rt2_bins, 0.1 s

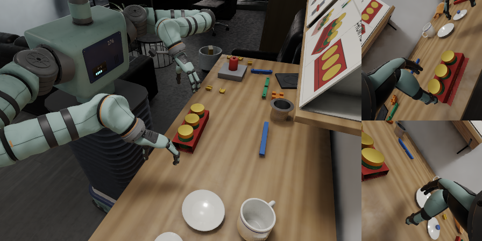R 461 -216 131, 0 0 -100, 94 34 0, 72, tips 12 -3 104, 18 81 105, 3 81 105. L 393 87 179, 0 1 -100, -95 32 0, 72, tips 12 3 104, 18 -81 105, 3 -81 105. Base. Camera 713 -519 606, -38 65 -66, 88 46 -5

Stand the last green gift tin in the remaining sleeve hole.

1 128 128 128 128 128 128 28 128 128 128 128 128 128 128 128 128 128 128 128 128 128 128 28 128 128 128 128 128 128 128 128 128 128 128 128
